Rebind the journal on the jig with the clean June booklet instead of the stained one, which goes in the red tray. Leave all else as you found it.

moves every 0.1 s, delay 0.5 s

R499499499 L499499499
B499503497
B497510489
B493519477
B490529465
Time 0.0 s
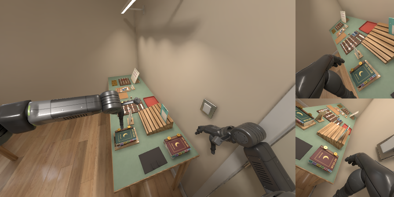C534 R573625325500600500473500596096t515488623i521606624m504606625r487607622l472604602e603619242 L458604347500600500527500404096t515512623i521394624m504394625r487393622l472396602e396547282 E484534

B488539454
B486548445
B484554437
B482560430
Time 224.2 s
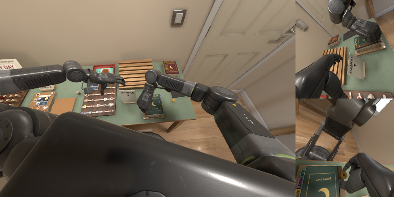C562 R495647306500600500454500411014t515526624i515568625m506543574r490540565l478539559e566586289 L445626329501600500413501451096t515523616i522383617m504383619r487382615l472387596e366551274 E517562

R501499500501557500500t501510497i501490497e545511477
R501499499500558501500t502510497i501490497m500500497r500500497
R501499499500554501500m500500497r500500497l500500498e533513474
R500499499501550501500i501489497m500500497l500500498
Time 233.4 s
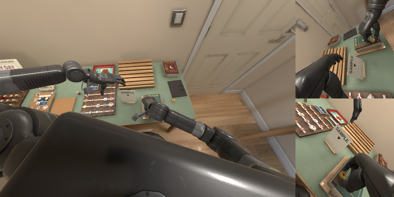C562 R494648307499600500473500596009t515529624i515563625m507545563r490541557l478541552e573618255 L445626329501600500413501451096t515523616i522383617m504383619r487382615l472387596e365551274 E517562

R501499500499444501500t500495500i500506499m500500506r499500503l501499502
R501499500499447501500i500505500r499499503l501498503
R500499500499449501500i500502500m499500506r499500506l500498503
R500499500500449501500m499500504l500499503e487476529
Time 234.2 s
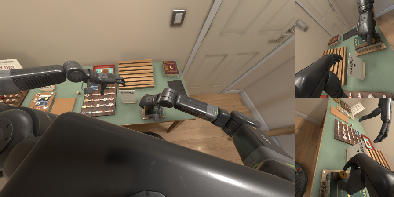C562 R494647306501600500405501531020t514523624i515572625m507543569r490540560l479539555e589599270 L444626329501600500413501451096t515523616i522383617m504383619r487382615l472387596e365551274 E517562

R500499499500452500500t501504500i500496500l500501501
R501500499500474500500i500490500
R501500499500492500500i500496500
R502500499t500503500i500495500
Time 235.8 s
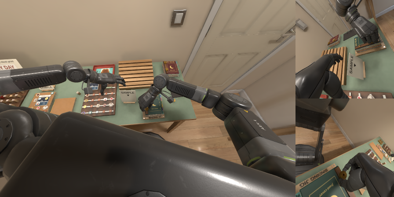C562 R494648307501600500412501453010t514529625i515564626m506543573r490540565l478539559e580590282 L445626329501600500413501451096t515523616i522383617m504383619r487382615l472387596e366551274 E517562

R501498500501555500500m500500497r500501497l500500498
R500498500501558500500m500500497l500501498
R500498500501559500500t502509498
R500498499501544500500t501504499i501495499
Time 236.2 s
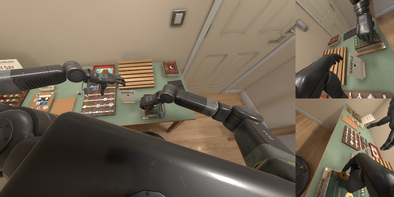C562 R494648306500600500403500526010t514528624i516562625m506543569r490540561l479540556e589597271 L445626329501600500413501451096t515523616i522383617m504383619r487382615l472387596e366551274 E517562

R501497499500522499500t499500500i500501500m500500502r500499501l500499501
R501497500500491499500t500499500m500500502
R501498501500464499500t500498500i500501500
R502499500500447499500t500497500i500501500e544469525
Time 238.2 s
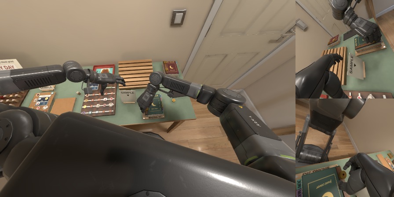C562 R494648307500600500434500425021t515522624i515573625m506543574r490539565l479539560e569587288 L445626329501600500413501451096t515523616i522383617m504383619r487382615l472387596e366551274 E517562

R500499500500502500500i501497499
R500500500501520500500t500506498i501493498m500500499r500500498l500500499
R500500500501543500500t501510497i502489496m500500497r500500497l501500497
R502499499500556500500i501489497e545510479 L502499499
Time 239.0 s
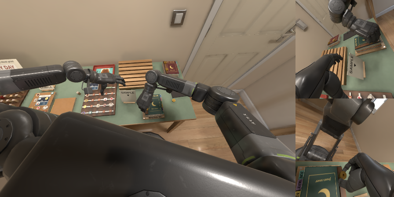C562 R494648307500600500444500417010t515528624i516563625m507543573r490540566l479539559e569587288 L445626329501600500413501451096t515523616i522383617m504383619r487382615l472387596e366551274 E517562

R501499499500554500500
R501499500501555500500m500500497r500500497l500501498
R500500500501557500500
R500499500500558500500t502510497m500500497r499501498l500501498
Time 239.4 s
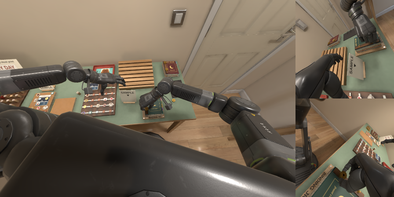C562 R494648307501600500402501482009t515529624i515563625m507543570r491540562l479540556e585592278 L445626329501600500413501451096t515523616i522383617m504383619r487382615l472387596e365551274 E517562

R501499500500558500500e453531477
R501499499500546499500t501505499i501494499m500500499
R500498499501524499500t499500500i500499500m500500501r501499501l500500501
R501498499500495499500t500499500i500501500
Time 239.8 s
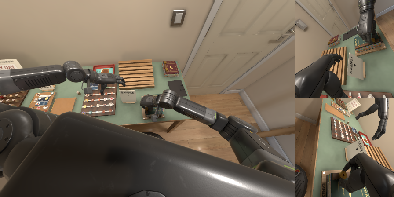C562 R494648307500600500417500556009t515529624i515563625m507543566r491540559l479540553e586607263 L445626329501600500413501451096t515523616i522383617m504383619r487382615l472387596e365551274 E517562

R501499500500466499500t500498500i500501500e531482517
R502499500500448499500t500498500i500502499m500500501
R502499500500441499500t500497500i500502500
R501499500499442500500t500495500i500507500m500500502r500500502l500500502
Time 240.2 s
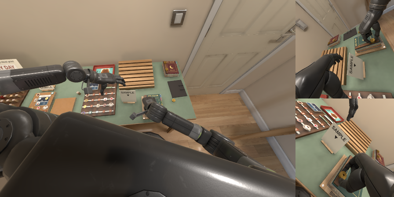C562 R494648307499600500473500596009t515529624i515563625m507543564r490541557l479541552e571620253 L445626329501600500413501451096t515523616i522383617m504383619r487382615l472387596e366551274 E517562

R500499500499446501500i500507500r499501505l500500503
R500499500499448501500i500505500m499500506r499500505l500499503
R501499500499449500500i500501500m499500506r499500503l500500503
R501498500499448500500m500500506r500500502l500500502e482479528
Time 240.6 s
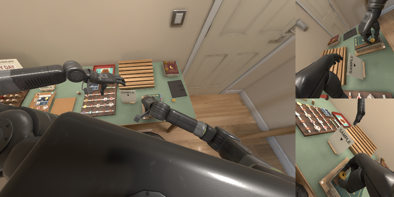C562 R494647307501600501447500585013t514527624i515565626m507543565r491540558l478541553e580614257 L445626329501600500413501451096t515523616i522383617m504383619r487382615l472387596e366551275 E517562

R501499500499446501500m500500502r500500502l500500502
R500499500499443501500m500500502
R500499500500441500500r500500502
R500499499500444500500t501502500i500497500l501499502
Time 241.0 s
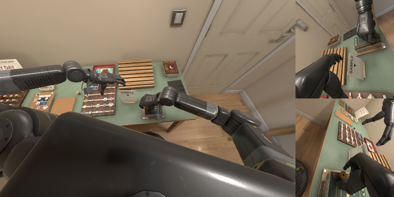C562 R494648306501600501403501522021t514522624i515573625m507543568r490540562l478540555e588598271 L444626329501600500413501451096t515523616i522383617m504383619r487382615l472387596e365551274 E517562

R500499499500463500500t501504500i500494500
R501500499500484500500
Rt500504500i500494500
Rt500503500i500495500
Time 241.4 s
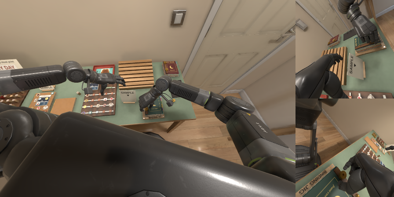C562 R494648307501600500414501449021t514522624i515572626m506543573r490540565l478540558e578591282 L445626329501600500413501451096t515523616i522383617m504383619r487382615l472387596e365551274 E517562

Rt500503500
R500499500500503500500t500503500
R500499500500521500500t500501500i500496499e517503495
R501500499500543500500t500505499i501491498m500501498r500501498l500500498
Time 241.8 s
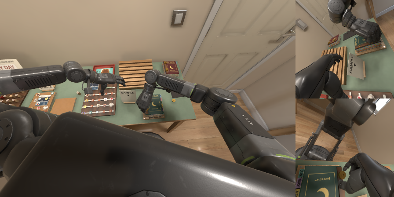C562 R494648306500600500454500411015t515525624i515568626m506543574r490540566l479539560e566588288 L445626329501600500413501451096t515523616i522383617m504383619r487382615l472387596e366551274 E517562

R502500499500556500500t501510497i502487496m500500497r500500497
R502499499500558501500m500500497r500500497l501500497
R501499499500556501500t502511497i502488496m500500497r500500497
R501499499501553501500m500500497r500500497l501501497e525517472
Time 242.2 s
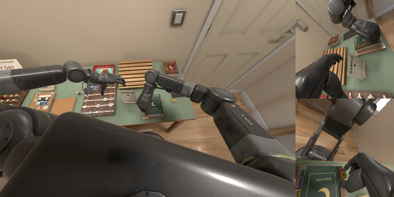C562 R494648307500600500453500412011t515528624i515564626m506543574r490540566l479539560e565588288 L445626329501600500413501451096t515523616i522383617m504383619r487382615l472387596e366551274 E517562

R500499499501551501500m500500497r500500497
R500499499500551501500t502512497m500500497r500500497l500500498
R500499499500552500500i501489497m500500497r500500497l500500498
R501499499501555500500
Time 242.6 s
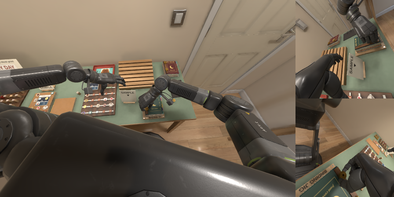C562 R494648307501600500407501463009t515529624i516562625m506543571r490540564l479539558e581592280 L445626329501600500413501451096t515523616i522383617m504383619r487382615l472387596e366551274 E517562

R501499500501558500500m500500497r500501498l500501498
R501499500501560500500
R500499499501551499500t502506499i501492498m500500499
R501498499500529499500t500501500i500499500m500500501r500499501l500499501
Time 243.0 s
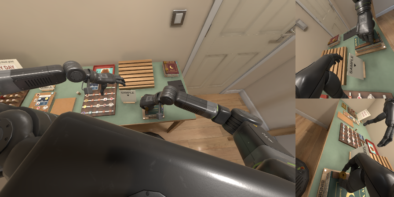C562 R494648307500600500406500535009t514528624i516562625m506544568r490540560l479540554e589600269 L445626329501600500413501451096t515523616i522383617m504383619r487382615l472387596e366551274 E517562

R501498500500501499500t500499500i500501500m500500502
R501498500500471499500t500499500i500501500
R501498500500451500500t500498500i500501500e542472523
R502499500500443500500t500497500i500502500
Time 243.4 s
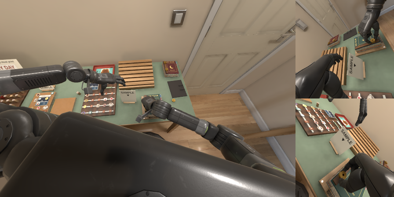C562 R494648307499600500460500592009t515529624i515563626m506544564r491541558l479541552e577616256 L445626329501600500413501451096t515523616i522383617m504383619r487382615l472387596e365551274 E517562

R502499500500443500500t500493500i500508499m500500502r500500502l500500502
R501499500499445500500t500495500i500508499m500500505r500500503l500500503
R501499501499448501500t501497500i500505499l500500503
R501499501499449501500i500501500m500500505r500500502l500500503
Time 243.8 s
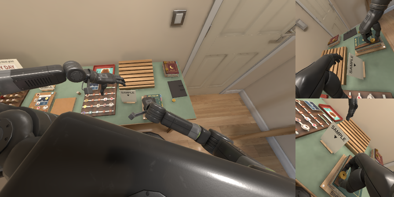C562 R494648307501600500468500595012t514528624i515565626m507544566r491539559l479540553e574618255 L445626329501600500413501451096t515523616i522383617m504383619r487382615l472387596e366551275 E517562

R501499500500449501500m500500504r500500502e484478528
R500499500500447500500
R500499499499444500500i500499500r500500502l500500502
R500498499499442500500
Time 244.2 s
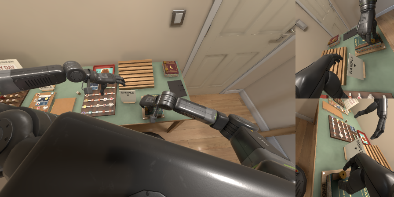C562 R494647306501600501414501551019t514523624i515570625m507544567r491539560l478540554e588601268 L445626329501600500413501451096t515523616i522383617m504383619r487382615l472387596e365551274 E517562

R500499499499442500500t500501500r499501503l501500502
R500499499500457500500t500505500i500494500
R501500499500480500500i500490500
Rt500504500i500496500
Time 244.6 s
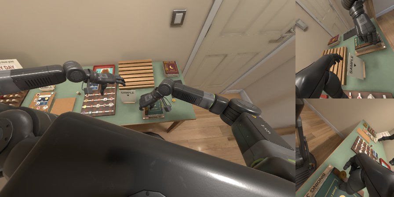C562 R494648307501600501404501471022t515522624i515573625m507543574r491539563l478540558e583591280 L445626329501600500413501451096t515523616i522383617m504383619r487382615l472387596e365551274 E517562

R502500499t500504500i500495500
hold
Rt500504500
Rt500502499i500497499r500500499l500500499
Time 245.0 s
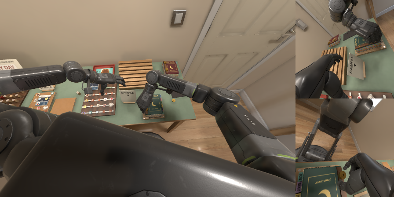C562 R494648306500600500450500413019t515523624i515571625m507543574r490540566l479539560e566587289 L445626329501600500413501451096t515523616i522383617m504383619r487382615l472387596e366551274 E517562

R501500500500516500500t500506499i501493498m500500498r500500498l500500498
R501500500500539500500t501510497i502489496m500500497r500500497l500500497e534509486
R502500500501554501500m500500497r500500497
R502499499501558501500t501511497i501489497m500500497r500500497l501500497
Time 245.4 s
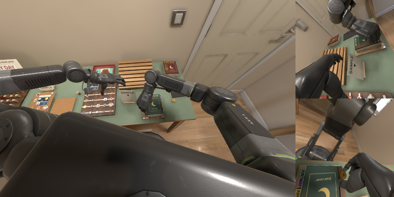C562 R494648307500600500454500411011t515528624i515564626m507543574r490540566l479540560e565587289 L445626329501600500413501452096t515523616i522383617m504383619r487382615l472387596e366551274 E517562

R501499499500556501500m500500497r500500497
R501499500500552501500m500500497r500500497l501501498e527515474
R500499500500550501500t502510498m500500497r500500497l500500498
R501500499500548500500
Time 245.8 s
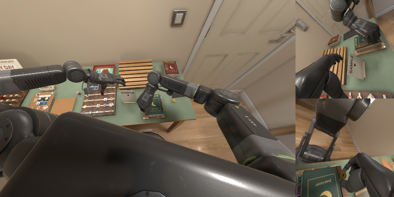C562 R494648306501600500441500419010t515529624i515563625m507544573r490540565l479540559e572589286 L445626329501600500413501451096t515523616i522383617m504383619r487382615l472387596e366551274 E517562

R501500499500548500500m500500497r500501497l500500498
R501500500501552500500
R501500500501557500500m500500497l500501498
R501500500500559500500
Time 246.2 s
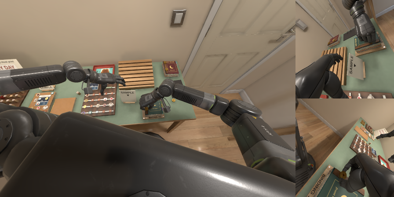C562 R494648307501600500400501495009t514530624i515563625m507544569r490540561l479540555e587594276 L445626329501600500413501451096t515523616i522383617m504383619r487382615l472387596e365551274 E517562

R501499499500557500500t501508498i501491498m500501499r500501499
R501499499500538499500t501503499i501497499m500500501
R501499500500513499500t500499500i500500499r500500501l500499501
R501499500500482499500t500499500i500501500r500499501
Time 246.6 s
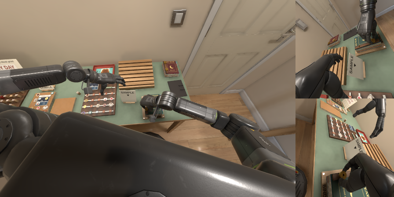C562 R494648307500600500421500561009t515530624i515563625m507544565r490541558l478540553e587605265 L445626329501600500413501451096t515523616i522383617m504383619r487382615l472387596e365551274 E517562

R501499500500457499500t500498500i500502500
R502499500500444499500t500498500i500502500
R502499500500442500500t500495500i500505500m500500501r500500501l501500501e538457533
R501499500499444501500t500495500i500507500m500500505r500500503l500500503
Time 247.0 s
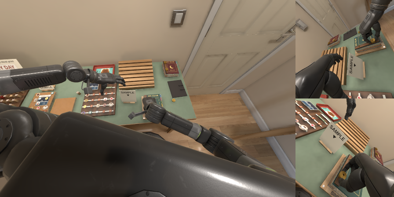C562 R494647307499600500482500598010t515529624i515564625m507544564r490541557l478541552e572619254 L445626329501600500413501451096t515523616i522383617m504383619r487382615l472387596e366551274 E517562

R501499501499447501500m499500506l500500503
R500498501499449501500i500502500m499500506e500466532
R501498500500451501500m500500505r500501504l501500502
R500498499500450501500m500500502r500500504
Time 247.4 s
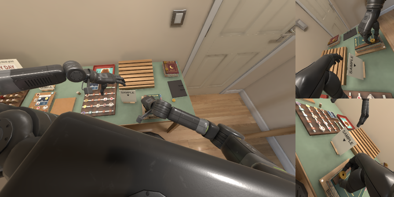C562 R494647307501600500439500579013t515527624i515566625m507544565r490540558l478540553e582611260 L445626329501600500413501451096t515523616i522383617m504383619r487382615l472387596e366551275 E517562

R501499500499447500500m500500502r500501503l500500502
R500499500499443500500r500500502l500500502
R500499500500441500500
R500499499500449500500t501503500i500496500r500499502l501499502
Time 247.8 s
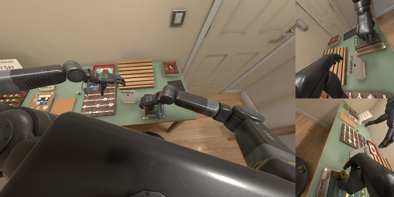C562 R494648307501600500401501515021t514522624i515573625m506544570r490540561l478540555e589595274 L445626329501600500413501451096t515523616i522383617m504383619r487382615l472387596e365551274 E517562

R500499499500470500500t501505500i500495500
R501500499i500495500
Rt500504500i500495500
R502500499500500500500t500503500i500495500
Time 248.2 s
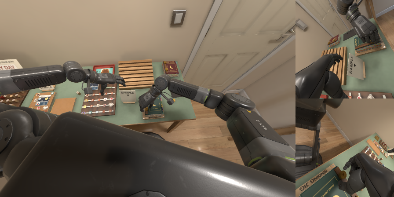C562 R494648307501600500412501452021t514522624i515572625m506543573r490541564l478540557e577589284 L445626329501600500413501451096t515523616i522383617m504383619r487382615l472387596e365551274 E517562

Rt500503500i500496500
Ri500497499r500500499
Rt500506499i500493498m500500499r500500498l500501498
Rt500510497i501489497m500500497r500500497l500500497
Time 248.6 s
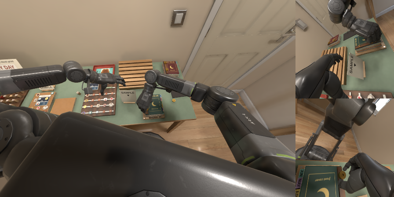C562 R494648306500600500453500412015t515526624i515568625m506543574r490540566l479539560e566586289 L445626329501600500413501451096t515523616i522383617m504383619r487382615l472387596e366551274 E517562

Rt501511497r500500497l501500497
Rt501511497i502489497m500500497r500500497l501500497
Rm500500497r500500497
Rm500500497r500500497l500500498
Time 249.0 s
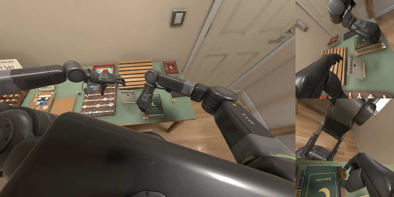C562 R494648306500600500453500412010t515529624i515565626m506543574r490540566l479539560e565586289 L445626329501600500413501451096t515523616i522383617m504383619r487382615l472387596e366551274 E517562

Rm500500497r500500497l500500498
R501499500500507500500
R501499500500528500500m500500497r499501497l500501498
R501500499501548500500e541509483
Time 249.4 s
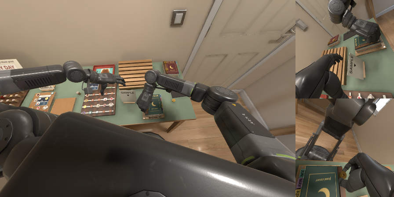C562 R494648306500600500453500412009t515530624i515563625m506543571r491540563l479539556e565586289 L445626329501600500413501451096t515523616i522383617m504383619r487382615l472387596e366551274 E517562

R502499499501557500500m500500497l500501498
R502499499500558501500
R500499499500555501500m500501498r500501499l500501499e530523467
R500499499500553501500e517536460
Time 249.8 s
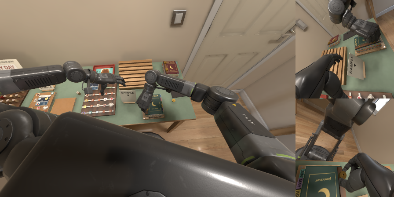C562 R494648306500600500453500412009t515530624i516563625m506544567r491540560l479539554e566587289 L445626329501600500413501451096t515523616i522383617m504383619r487382615l472387596e366551274 E517562

R500499500500554501500
R501500500501554500500r500502499e497536464
R501500500501555500500
R501499500500557500500
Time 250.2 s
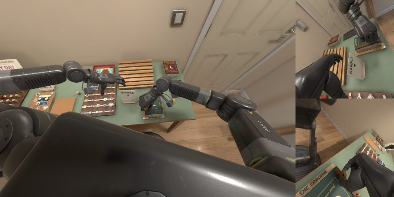C562 R494648307501600500408501460009t515530624i516563625m507544564r490541557l479540552e583590280 L445626329501600500413501451096t515523616i522383617m504383619r487382615l472387596e366551274 E517562

R501499500500559499500e460534473
R501500500500558499500t503509498i501491498
R501499499501540499500t501504499i500496499e463518488
R501498499501516499500t500499500i500501500
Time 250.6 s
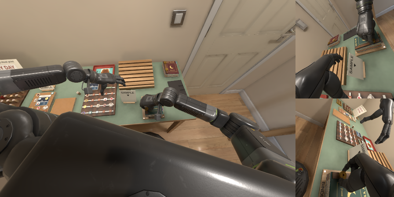C562 R494648307500600499406500535009t514530624i516563625m507545563r490542557l478541551e587604265 L445626329501600500413501451096t515523616i522383617m504383619r487382615l472387596e365551274 E517562

R501499500500485499500
R501498500500459499500t500498500i500501500
R502499500500445499500t500498500i500502500
R502499500500441500500t500495500i500504500m500500501
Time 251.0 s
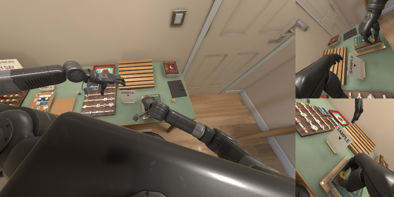C562 R494648307499600500470500595009t514530624i516563625m507545563r490543556l478541551e573619253 L445626329501600500413501451096t515523616i522383617m504383619r487382615l472387596e366551275 E517562

R501499500499443501500t500494500i500507499m500499505r500499502l501498503
R501498501499447501500m500500506r500498506l501498505
R500498501500449501500i500503500m500500506r500499504l500499504
R500499500500449501500m500500506r500499506l500500502
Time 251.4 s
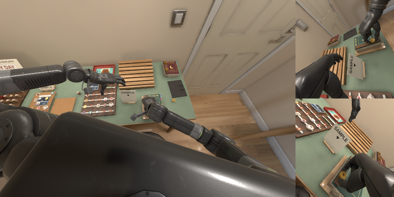C562 R494648307500600500460500591012t515528624i516565626m507545563r490543556l478541551e576617255 L445626329501600500413501451096t515523616i522383617m504383619r487382615l472387596e366551275 E517562

R500499500499448500500m500499505r500499505l500500502
R501499500499446500500
R500499500499443500500l500500502
R500499500500441501500m500500501r500500501l500500502
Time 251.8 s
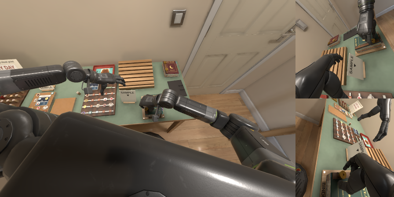C562 R494648306501600500406501534020t514523624i516572625m507544567r490542558l479540554e588601268 L444626329501600500413501451096t515523616i522383617m504383619r487382615l472387596e365551274 E517562

R500499499500448501500t501503500i500497500l501500502
R501499499500469500500t501504500i500491500
R501500499i499495500
R502500499500498500500t500504500i499495500
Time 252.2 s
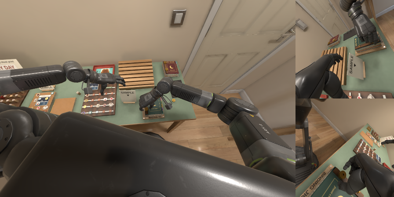C562 R494648307501600500407501462021t514522624i516573625m507543573r490540565l478539557e581591281 L445626329501600500413501451096t515523616i522383617m504383619r487382615l472387596e365551274 E517562

Ri500496500
Rt500503500
Rt500503500
R500499500500507500500t500501500i500496499
